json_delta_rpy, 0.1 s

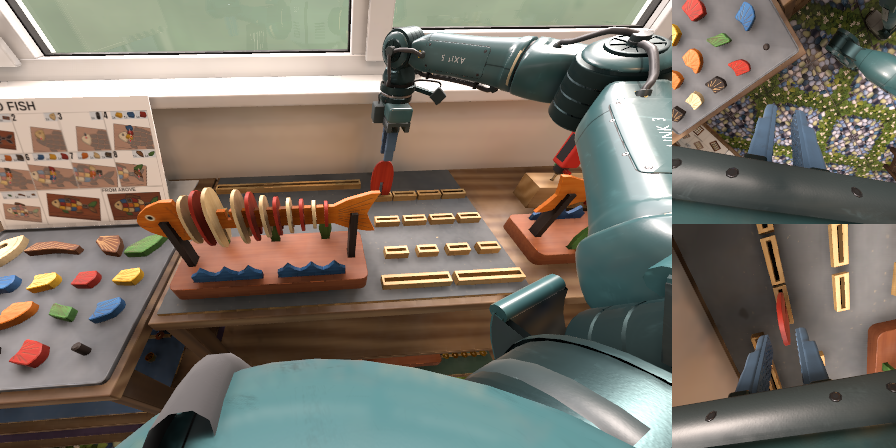R 552 -368 877, 0 0 -100, -94 34 0, 26. L 343 311 990, 1 1 -100, -92 -39 -1, 17. Base. Head -24 45. Camera 104 -33 1174, 65 -29 -71, -41 -91 0

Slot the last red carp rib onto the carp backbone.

{"right": {"position": {"x": 0.0, "y": 0.1, "z": -5.1}}}
